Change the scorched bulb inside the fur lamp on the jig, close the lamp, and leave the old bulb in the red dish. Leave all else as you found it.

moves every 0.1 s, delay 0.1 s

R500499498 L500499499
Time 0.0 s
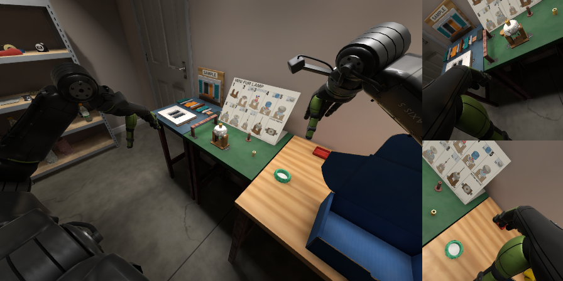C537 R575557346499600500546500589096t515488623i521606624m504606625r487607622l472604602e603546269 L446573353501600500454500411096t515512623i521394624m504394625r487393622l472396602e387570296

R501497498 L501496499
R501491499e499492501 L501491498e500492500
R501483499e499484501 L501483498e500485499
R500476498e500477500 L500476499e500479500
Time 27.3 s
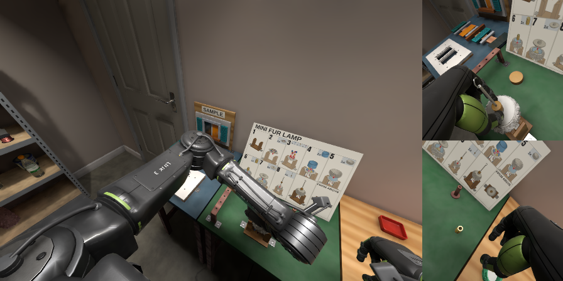C537 R596616277500600500540500592014t515526624i515567626m506544574r490540566l479539559e629566190 L546625309525596514548500413008t515470624i515439625m507455562r490457556l478458551e490568329

Lt500505500i500493500m500501504r500502506l500501503
Lt500502500i500496500m500501508r500500505l501502506
Lm500500504r500500503
L499498499m500500502r500500502l500500503
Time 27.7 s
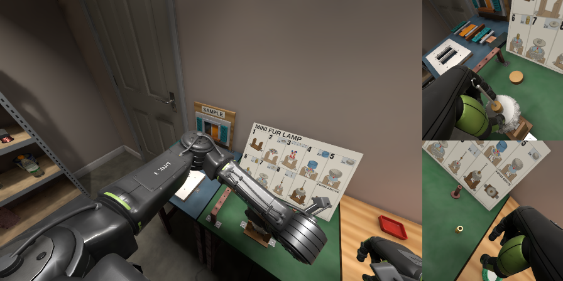C537 R596616277500600500540500592014t515526624i515567626m506544574r490540566l479539559e628566190 L546625309524596513548500412017t515475624i515431625m507456567r490459561l478460554e490568329

L499496500500501500500m500500502r500500502l500500502
L498497500500507500500r500500502l500500502e497490503
L498498501500516500500r500500502
L498499502500529500500m500500502
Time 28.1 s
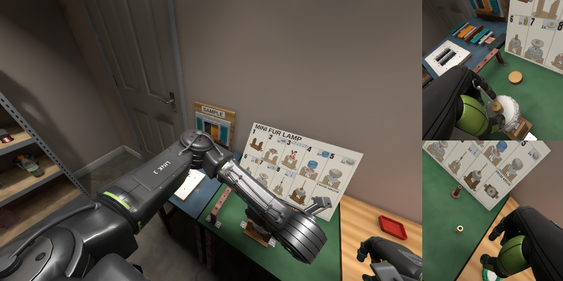C537 R596616277499600500540500592014t515526624i515567626m506544574r490540566l479539559e628566190 L546624309525596512544500410017t515475624i515431625m507456571r490459563l478460558e490566330

L499499503500541500500m500500502r500501501
L499498503500547500500r500501501e456476516
L499498503500549500500m500500502
L500498502499547499500r500500501e448480510
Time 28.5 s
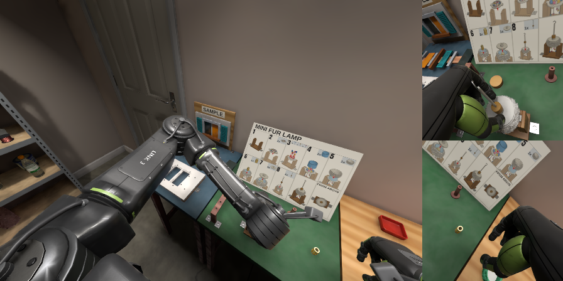C537 R596616277500600500540500592014t515526624i515567626m506544574r490540566l479539559e628566190 L546624309527596497490500401017t515475624i515431625m507457573r490459565l478460559e476558336

L500498502499543499500r500500501
L500498502500537499500e468484501
L501498502500532499500
L501499501500527500500
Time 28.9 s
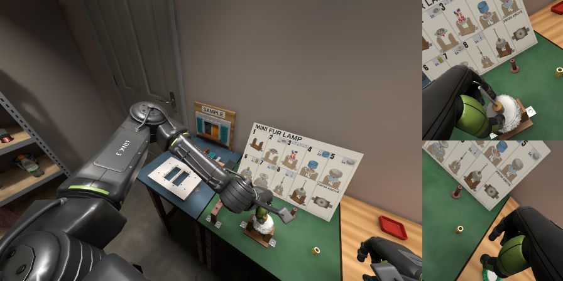C537 R596616277500600500540500592014t515526624i515567626m506544574r490540566l479539559e629566190 L546624309520596481432500427017t515475624i515431625m507457574r490460566l478460559e458550338

L500499500500524500500
L500498500500521499500
L501498500500519499500e508475495
L501498499500519500500
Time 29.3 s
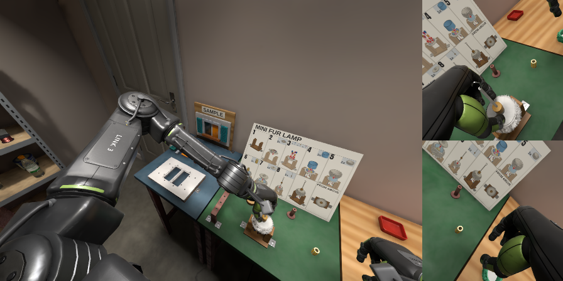C537 R596617277500600500540500592014t515526624i515567626m506544574r490540566l479539559e629566190 L546625309511596475410500457017t515475624i515431625m507457574r490460566l478460559e454544337

L501498499500518500500
L502497499500517499500
L503497500500516498500e541460478
L502497500500513499500e528477485
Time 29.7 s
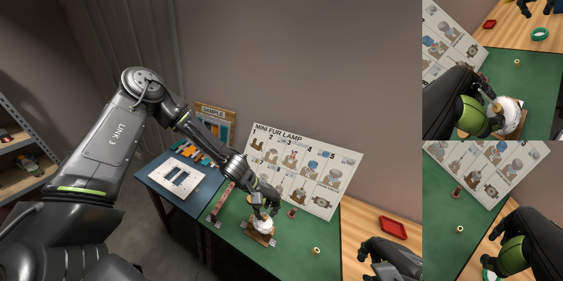C537 R596616277500600500540500592014t515526624i515567626m506544574r490540566l479539559e629566190 L546624309504596473401500484017t515475624i515431625m507457574r490460566l478460559e465527332

L498499498500509500500
L496500499500508501500e501503501
L497500500500507501500e503503500
L499500500500507500500
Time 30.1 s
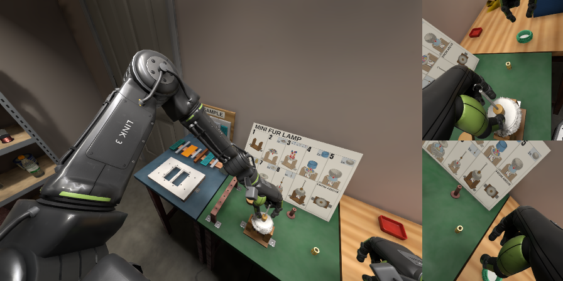C537 R596617277500600500540500592014t515526624i515567626m506544574r490540566l479539559e628566190 L546624310500596473400500499017t515475624i515431625m507457574r490460566l478460559e471522329

L500499499500512500500
L501499498500518500500
L501499499500522500500e511507501
L500499499500525500500e509514504
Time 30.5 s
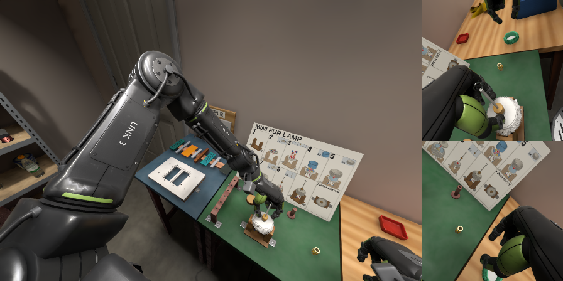C537 R596616277500600500540500592014t515526624i515567626m506544574r490540566l479539559e629566190 L546624309495596473402500518017t515475624i515431625m507457574r490460566l478460559e474523328

L500499499500530500500e509520506
L500499498500534499500e511527507
L500499498500539500500e515536507
L499500497501545500500e519543505
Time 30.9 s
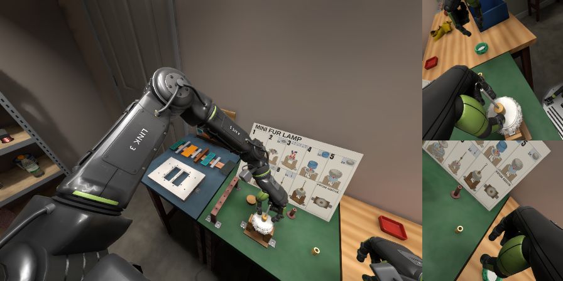C537 R596617277500600500540500592014t515526624i515567626m506544574r490540566l479539559e629566190 L547624309484596477419500559017t515475624i515431625m507457574r490460566l478460559e478531330

L498500497501549500500e527545499
L497500497501551501500e535537490
L497500497501552501500e543527482
L497499495500554501500e539525479
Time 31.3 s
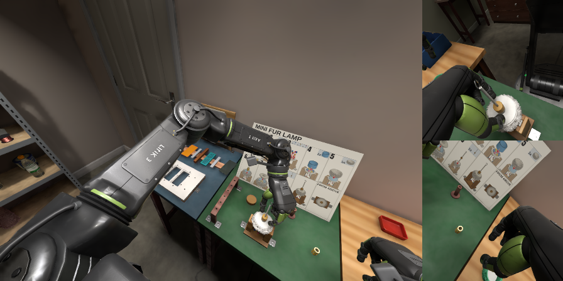C537 R596616277500600500540500592014t515526624i515567626m506544574r490540566l479539559e628566189 L547624309474596494479500598017t515475624i515431625m507457574r490460566l478460559e489548330

Re500502500 L496500495500555501500e532529480
L495500496500555501500e524529482
L495499497501554501500e518522485
L496499497501554500500e512510489
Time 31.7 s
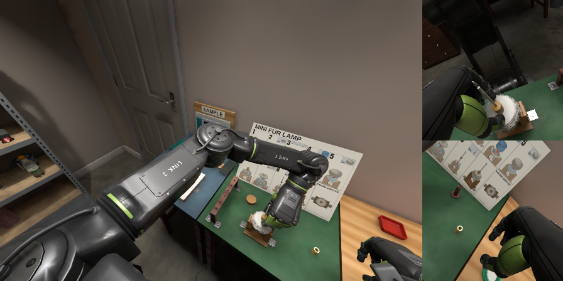C537 R596616277500600500540500592014t515526624i515567626m506544574r490540566l479539559e628566190 L546624309477596515557501582017t515475624i515431625m507457574r490460566l478460559e502560322

L496499497501555500500
L496498498501555500500
L496499499500551500500e498491502
L496499500500547501500e494498505
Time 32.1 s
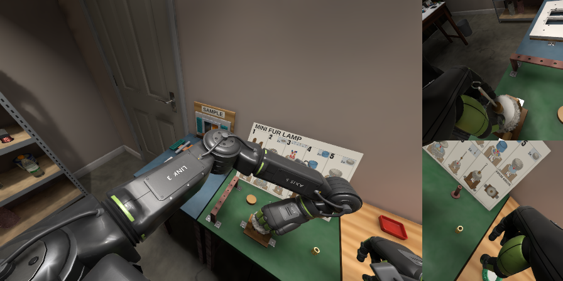C537 R596616277500600500540500592014t515526624i515567626m506544574r490540566l479539559e628566190 L546624309496596528599500514017t515475624i515431625m507457574r490460566l478460559e505560320

L496500500500535501500e492500506
L497499500500523500500e495498504
L499499500500512500500
hold
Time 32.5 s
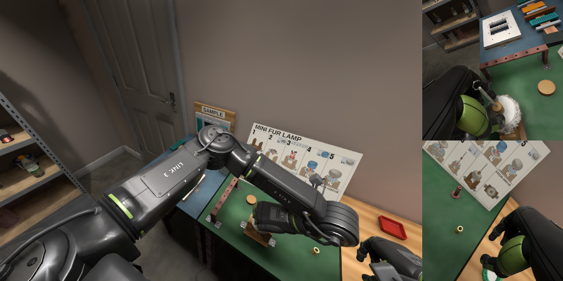C537 R596617277500600500540500592014t515526624i515567626m506544574r490540566l479539559e628566190 L546624309511596525592500460017t515475624i515431625m507457574r490460566l478460559e503559322

L499499499
hold
Lt500497501i500505500
hold
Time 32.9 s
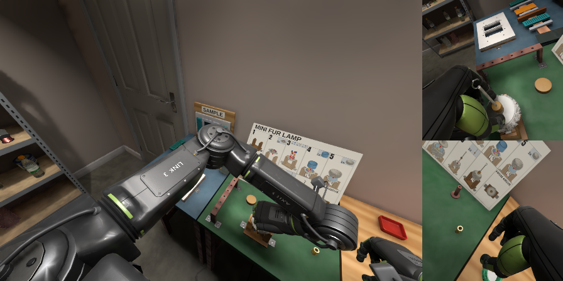C537 R596617277499600500540500592014t515526624i515567626m506544574r490540566l479539559e628566190 L546625309511596525590501457017t515475624i515431625m507457574r490460566l478460559e502559323

L498499500500500499500t500496500i500505500e500505500
Lt500495500i500505500
Lt500495500i500505500
L499500500t500496500i501505500
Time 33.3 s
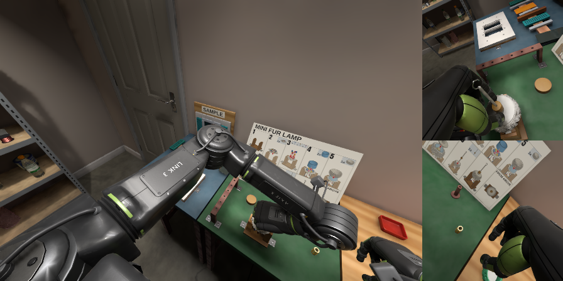C537 R596616277499600500540500592014t515526624i515567626m506544574r490540566l479539559e628566190 L546624309512596525590500457010t515471624i515436626m507457574r490460566l478460559e502560323

L499501500500499500500t500495500i501506500
L499501499500494500500t500496499i501505499
L499501499500488500500t501490497i502510496m500500497r500500497l501500498e505502496
L500501499500478500500t501485495i502515494e509500493
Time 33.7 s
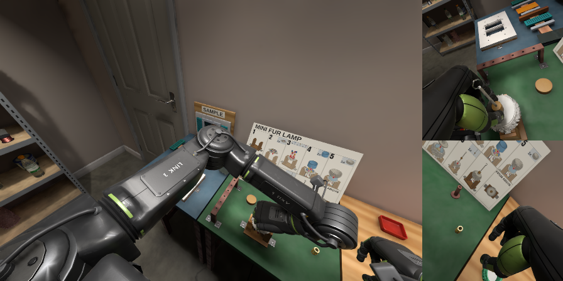C537 R596616277500600500540500592014t515526624i515567626m506544574r490540566l479539559e628566190 L546624309511596525592500461006t515468625i516439626m507457574r490460566l478460559e502560323

L501500499500468500500t502485495i502514495m500500497r500500497l501500497e508501493
L501500500500462499500t502485495i502514495m500500497r500500497e507504494
L501500500500459499500m500500497r500500497l500500498
L500500500499457500500m500500497r500500497l500500498
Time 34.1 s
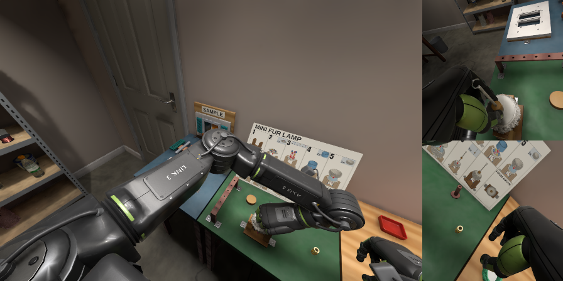C537 R596617277500600500540500592014t515526624i515567626m506544574r490540566l479539559e628566190 L546625309499596528600500504004t515467624i516440625m507456571r490460563l479460556e505561320

L500500501499457500500m500500497r500500497l500500498
L500500502500457500500
L500500501500457500500m500500497r500499497l500499498
L499500502500457499500
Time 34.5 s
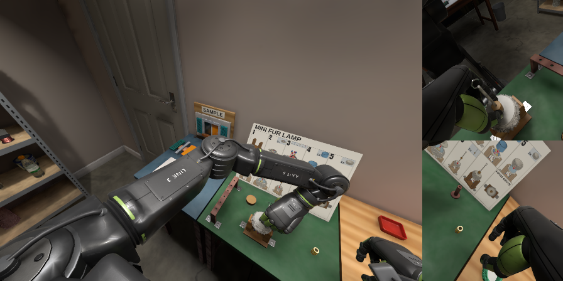C537 R596617277499600500540500592014t515526624i515567626m506544574r490540566l479539559e628566190 L546625309482596521577500563004t515467624i516440625m507456567r490460559l479460554e504566320

L499500502500457499500m500500497l500499498
L499500503500457500500
L498500503500458500500t503486496m500499498r500499499l500499499
L498500502500457499500
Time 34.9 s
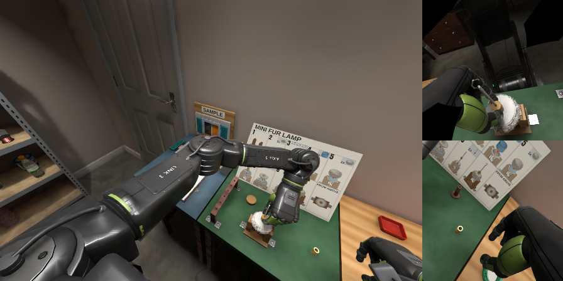C537 R596617277500600500540500592014t515526624i515567626m506544574r490540566l479539559e628566190 L547625309473596507523500597004t514467624i516440625m507456564r490459557l478459552e495569326

L498500503500457499500
L497500503500458499500r499499499
L497500502500459499500
L497500502500460499500e455498511
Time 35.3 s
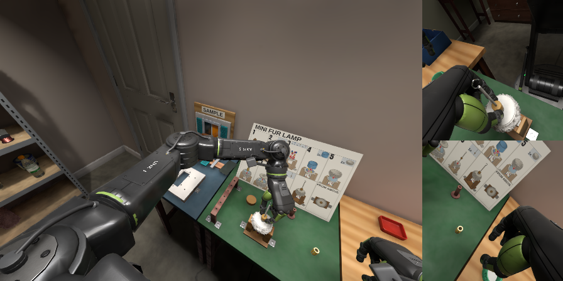C537 R596617277500600500540500592014t515526624i515567626m506544574r490540566l479539559e628566190 L547625309475596489460500592005t515467624i516440625m507455563r490458556l478458551e478571334

L496500502500463499500
L496500501500467499500
L497500501500470500500
L497500501500474500500
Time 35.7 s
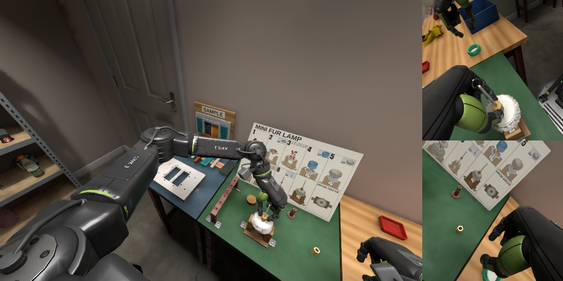C537 R596616277500600500540500592014t515526624i515567626m506544574r490540566l479539559e629566190 L547625309485596477418500557005t515467624i516440625m507455563r490458556l478458551e460569337

L497500500500477499500
L497500500500483499500
L498499499501489500500
L502498493500494499500e506473502
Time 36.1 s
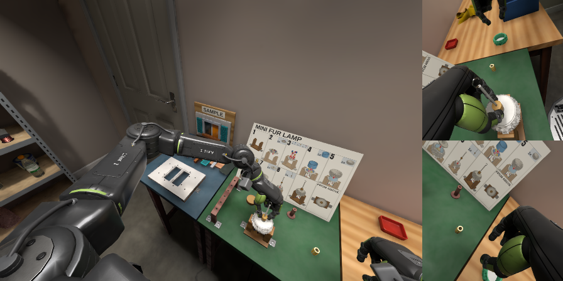C537 R596616277500600500540500592014t515526624i515567626m506544574r490540566l479539559e629566190 L547625310493596473403501525005t516467624i516440625m507455563r489458556l478458551e452566338

Re500498502 L502498494499494499500e516442501
L499499501500490499500e521429496
L498500503501486500500e524435489
L499498500501485500500
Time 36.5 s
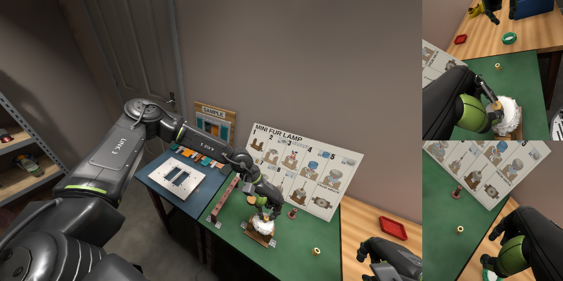C537 R596617277500600500540500592014t515526624i515567626m506544574r490540566l479539559e629565189 L547625309497596472401501513005t516468624i516441625m507455563r489458556l478458551e457545337

L499498500500485499500
L499498500500487499500
L499499500500490500500
L500498499500492499500
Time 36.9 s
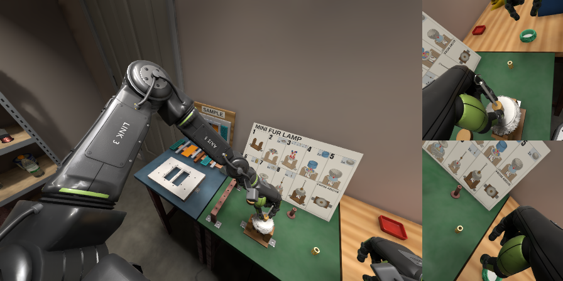C537 R596616277500600500540500592014t515526624i515567626m506544574r490540566l479539559e629565190 L546625309503596472400500491005t516468624i516440625m507455563r489458556l478458551e467525331

L499499499500493499500e506493495
L498499500501490500500e503497498
L498499499500487500500
L498500500500485500500e505496497
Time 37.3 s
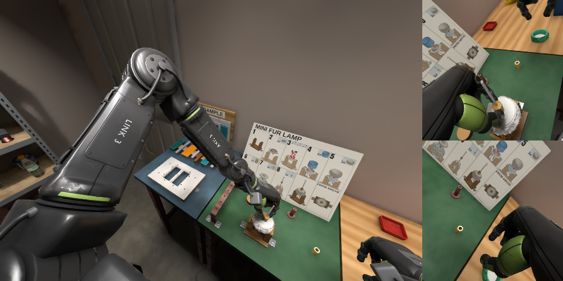C537 R596616277500600500540500592014t515526624i515567626m506544574r490540566l479539559e629565190 L546625309507596473402501478005t516468624i516440625m507455563r489458556l478458551e471521328

L498500499500486500500e504498497
L498499499500485500500
L498499499500484500500e503501500
L498499499500483500500e500506503
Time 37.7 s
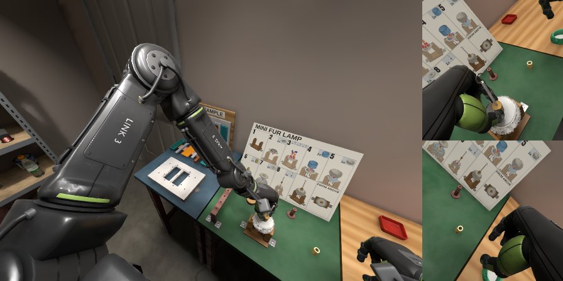C537 R596616277499600500540500592014t515526624i515567626m506544574r490540566l479539559e629565190 L546625310512596475410500457005t516468624i516440625m507455563r489458556l478458551e473519327

L498500499499482500500e499510505
L497500499499479499500e500513507
L497500499500476499500e501518509
L498500498500473500500e503527511
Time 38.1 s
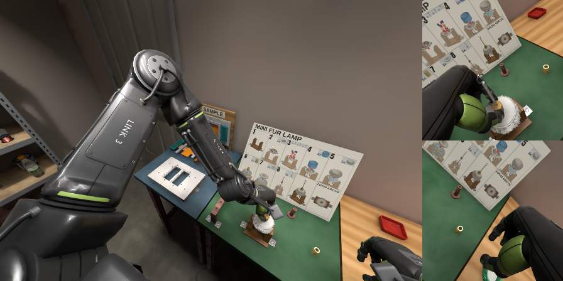C537 R596616277500600500540500592014t515526624i515567626m506544574r490540566l479539559e629565190 L546625310519596479426500433005t516468624i516440625m507455563r489458556l478458551e473523329

L497501498500470501500e505535512
L497501498500466500500e511544511
L497501498499463500500e517548507
L497502498499460500500e522554502
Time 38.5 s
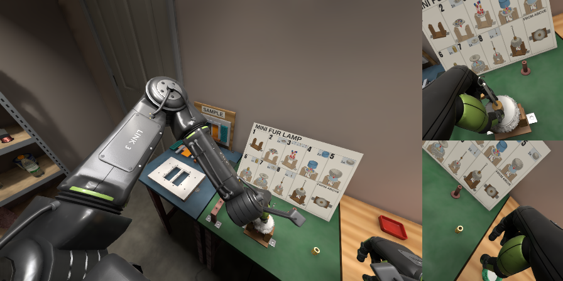C537 R596616277500600500540500592014t515526624i515567626m506544574r490540566l479539559e629565190 L546625309526596490462501407005t516468624i516441625m507455563r489458556l478458551e475537334

L497502498500459500500e528552495
L498502498500460501500
L499502498500463500500e532518486
L499502499500472500500
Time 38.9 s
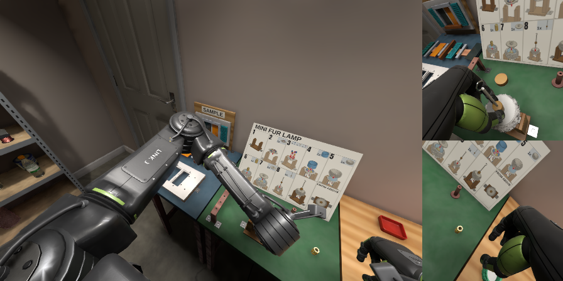C537 R596617277500600500540500592014t515526624i515567626m506544574r490540566l479539559e629566190 L546625309527596506521500402005t517469625i516442625m507455563r489458556l478458551e486557332

L498502500500482500500
L498502500500491500500t500484495i502512496r500499500e505510497
hold
hold
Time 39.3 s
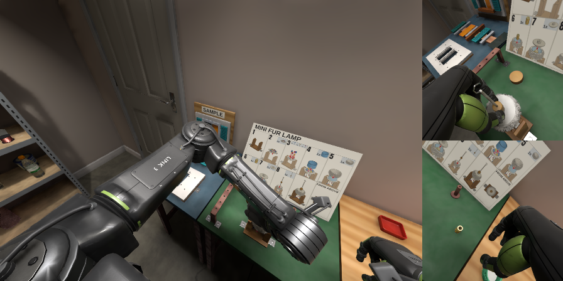C537 R596617277499600500540500592014t515526624i515567626m506544574r490540566l479539559e628566191 L545624309524596513549500413006t517469625i516442625m507455563r490458556l478458551e492561329

hold
Lt500488496i501508497
Lt500496499i500503499
Lt500501500i500499500
Lt500503500i500497500
Lt500504500i500495500
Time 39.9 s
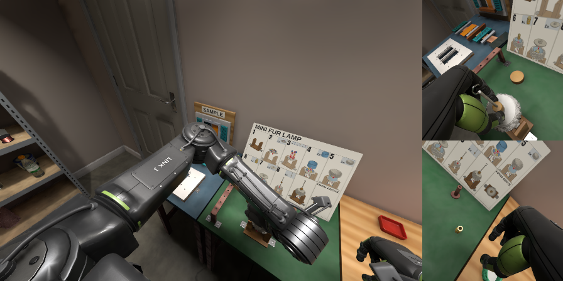C537 R596617277500600500540500592014t515526624i515567626m506544574r490540566l479539559e629566190 L545625309524596513549500413007t516471625i516442625m507455563r490457556l478458551e492561329

L500500501t499506499i499490500m500502503r500502503l501502502
Lt499504500i499492501m499501508r500501503l500501503
Lt499501500m499502508r500502507l501502506
Lm500500506
